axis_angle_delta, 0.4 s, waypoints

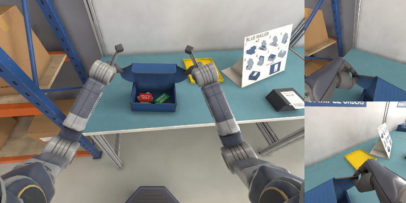R 649 -168 1085, 50 42 -76, 66 -75 1, 0, tips 12 43 123, 17 53 126, 7 45 63, -10 43 56, -22 42 51. L 657 154 1086, 48 -44 -76, -69 -72 -1, 0, tips 12 -45 123, 17 -55 125, 7 -45 63, -10 -43 56, -22 -42 51. Base. Head 0 52. Camera 110 0 1535, 62 0 -79, 0 -100 0

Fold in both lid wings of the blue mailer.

right position: -0.5 0.9 -0.1; rotation: -0.02 0.47 0.88 0.3; thumb: 1.0 3.0 -1.6; index: 0.7 -3.4 -2.1; middle: 0.0 0.0 0.0; ring: 0.0 0.0 0.0; little: 0.0 0.0 0.0
left position: -0.5 -1.0 -0.1; rotation: -0.37 0.17 -0.92 0.7; thumb: 1.1 -3.1 -1.7; index: 0.7 3.3 -2.0; middle: 0.0 0.0 0.0; ring: 0.0 0.0 0.0; little: 0.1 0.1 0.1
base: 0.0 0.0 0.0
